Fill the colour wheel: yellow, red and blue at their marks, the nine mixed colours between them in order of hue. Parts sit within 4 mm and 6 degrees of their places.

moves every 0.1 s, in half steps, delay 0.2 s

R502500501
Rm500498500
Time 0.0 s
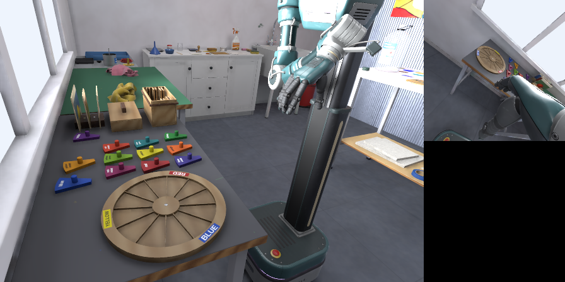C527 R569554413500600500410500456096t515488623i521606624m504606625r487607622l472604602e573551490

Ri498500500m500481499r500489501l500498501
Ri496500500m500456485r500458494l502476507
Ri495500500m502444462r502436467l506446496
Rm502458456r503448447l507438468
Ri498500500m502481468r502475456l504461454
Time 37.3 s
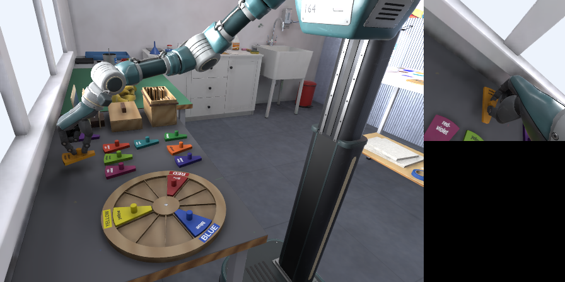C527 R412589398500600500409500459002t515534624i516558625m506544571r491541562l480539556e495528464

R583488435500530500500m500500497l500500498
R595498428500534500500
R597500425503538500500m500500497r500501497l500501498
R601500423503538500500
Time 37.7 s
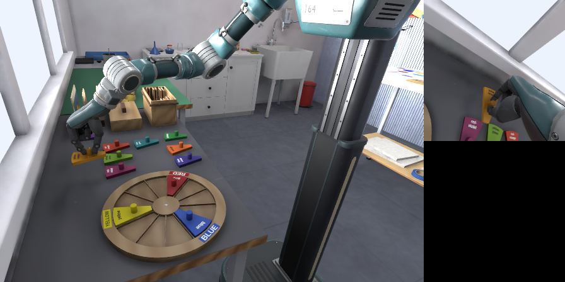C527 R426585388500600499403500476002t515534624i516558626m506544567r490540559l479540554e500534461

R601500423500538500500
R599500426500536500500m500501498r499501499l500501499e541530424
R591500430500534500500e536522425
R577504443501530498500
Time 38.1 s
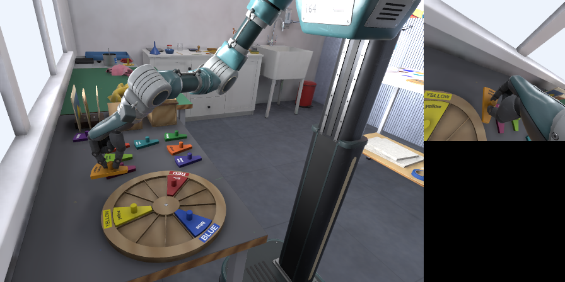C527 R446585373500600500400500503002t515534624i516558626m507544565r490541557l479540552e509543448

R563510455501524498500
R543518469500516500500
R526526482500508500500
R510530493
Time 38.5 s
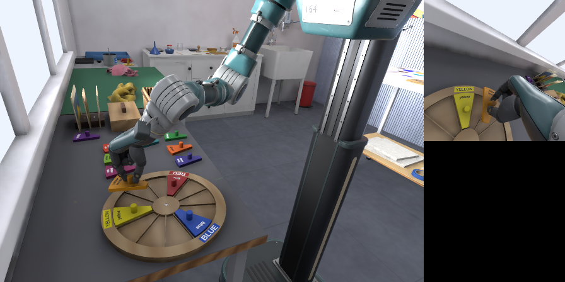C527 R460586362500600500402500522003t515534624i516558626m507545564r490542556l478541551e517547434

R504528498
R503520500
R503508500
hold
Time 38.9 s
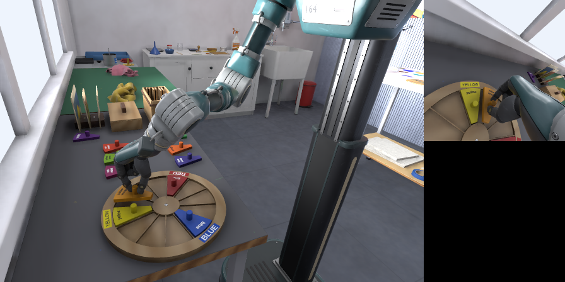C527 R462592361500600500403500524003t515534624i516558626m507545564r490542556l478541551e519547431

R501498498
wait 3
R500502500502502501500
R500506500502504501500
R501512498
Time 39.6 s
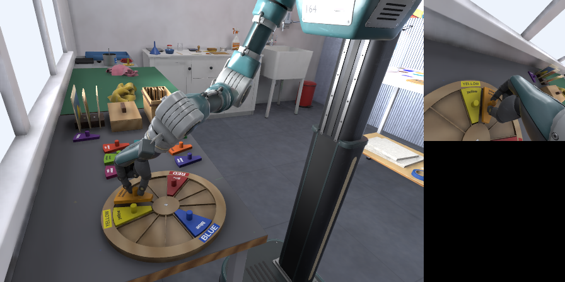C527 R462592361500600500403500524003t515534624i516558626m507545564r490542556l478541551e520548431

R503518500
R503518500
R503514500
hold
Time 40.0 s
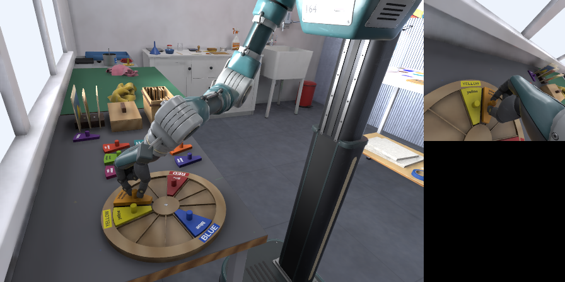C527 R462595361500600500403500526003t515534624i516558626m507545564r490542556l478541551e520548431

hold
hold
hold
hold
Rt501504499i501496499
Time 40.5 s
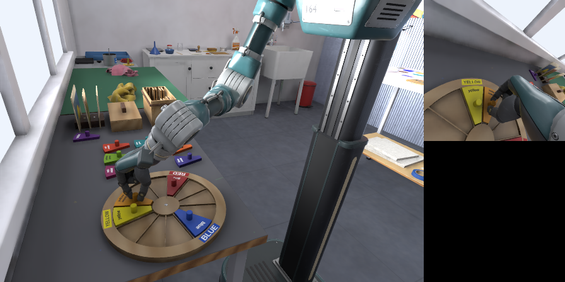C527 R462596361500600500403500526004t515533625i516559626m507545564r490542556l478541551e520548431

Rt500499500i500499500
Ri500501500
Rt500498500i500502500
Rt500498500i500503500
Rt500497500i499503500
Rt500496500i499505500m500500502r500498502l500499502
Rm500497505r500498506l501498505
Rm500499507
Rm500500503l500499503
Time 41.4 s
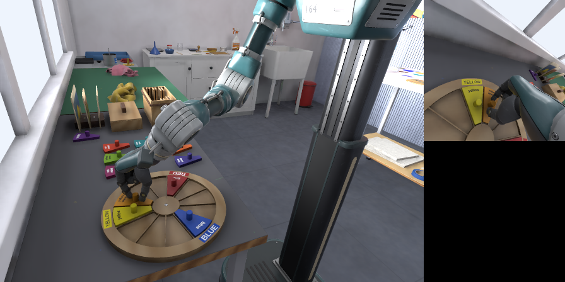C527 R462596361500600500403500526009t515530625i515563626m507545564r490542557l478541552e520548431

Rm500500502r500500502l500500502
Rm500500502r500500502
Rl501500502
R504498498m500500502r500500502
R504492498m500500502r500500502l501500502
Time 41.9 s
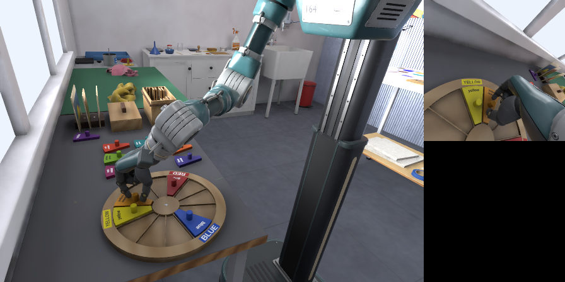C527 R462596361500600500403500526012t515528625i515566626m507543571r490540564l478539558e520548431

R504484498m500500502
R503470502500498500500m499500502l500500501
R504452511500494500500m499501502e487498518
R507448525500488500500e488498541
R511460546500478500500e491500566
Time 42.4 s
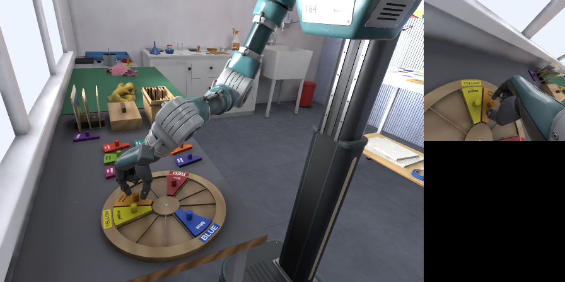C527 R462594361500600500403500526012t515528625i515566626m507543573r490540566l479539559e520548431

R519480569500468500500e499500599
R525492588500458500500e503492631
R527498602500450500500
R529500609500446500500
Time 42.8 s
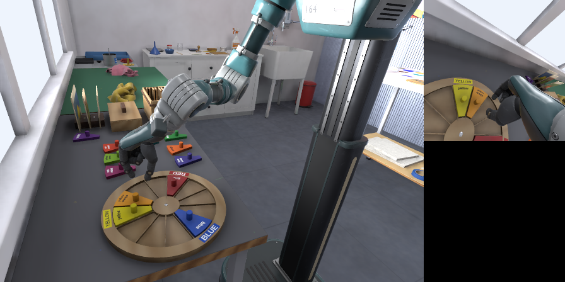C527 R464586369500600500401500512012t515528625i515566626m506544574r490540566l478539559e519548444

R531500613500444500500
R531500613500444500500
R531500613500444500500e492382658
R531500613500444500500
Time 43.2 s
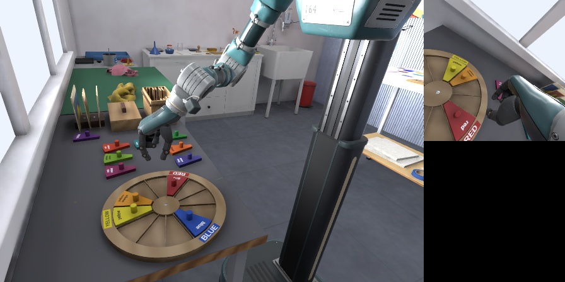C527 R469585391500600500403500475012t515528625i515566626m506544574r490540566l478539559e520540476

R530500611500444500500
R529500606500446500500
R527504595500452500500
R522514578500460500500
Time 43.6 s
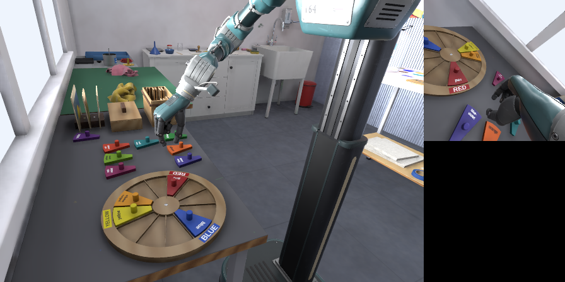C527 R475585414500600500420500440012t515528625i515566626m506544574r490540566l478539559e518514504

R516526556500472500500
R509532534500482500500
R507528518
hold
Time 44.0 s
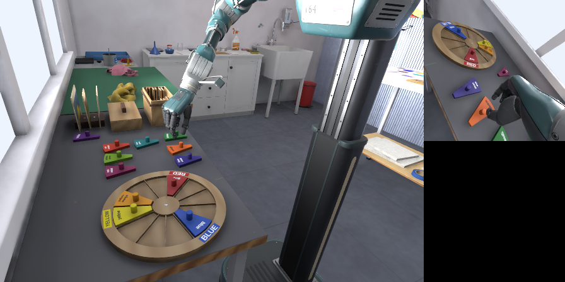C527 R479588430499600500440499420012t515528625i515566626m506544574r490540566l478539559e515493514

hold
hold
hold
R503500500500498500500
hold
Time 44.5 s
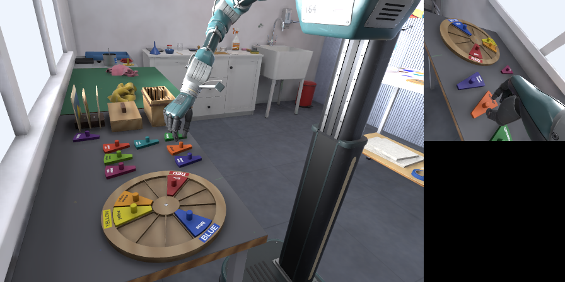C527 R480591432500600500443499418012t515528625i515566626m506544574r490540566l478539559e516493514

hold
hold
R505508496
R506516495
R506526495
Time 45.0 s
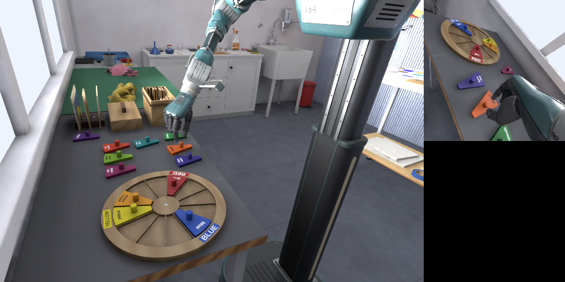C527 R480592432500600500444499417012t515528625i515566626m506544574r490540566l478539559e515493514

R502528497t500504500i500495500
R501524498t500506500i501493500
R501516498i501492500
Rt500506500i501492500
